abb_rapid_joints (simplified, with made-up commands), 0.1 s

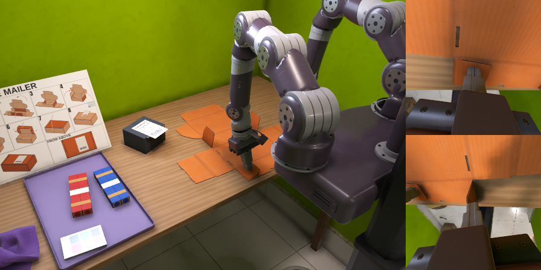R joints 2 42 30 100 40 27 -43, 350 -135 77, -21 30 -93, 0 -95 -30, 0. L joints -14 60 13 105 44 15 -30, 350 73 22, -19 -14 -97, 1 -99 14, 0. Torso joints 772. Base. Camera -356 730 790, 69 -46 -56, -54 -84 2
T_ROB_R: MoveAbsJ [2.0,42.0,30.0,100.4,39.9,26.6,-42.7], v10, fine, tool0;
T_ROB_R: g_MoveTo 0.0;
T_ROB_L: MoveAbsJ [-14.2,60.0,13.0,104.8,43.5,15.4,-29.5], v10, fine, tool0;
T_ROB_L: g_MoveTo 0.0;
Set_torso [771.6];
Set_base [0.0,0.0,0.0];

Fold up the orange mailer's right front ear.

T_ROB_R: MoveAbsJ [-4.8,44.6,30.6,98.5,43.4,24.3,-39.9], v300, fine, tool0;
T_ROB_L: MoveAbsJ [-14.2,61.3,12.9,103.7,43.4,15.6,-29.4], v60, fine, tool0;
T_ROB_L: g_MoveTo 5.0;
Set_torso [770.1];
Set_base [0.0,-0.1,0.0];
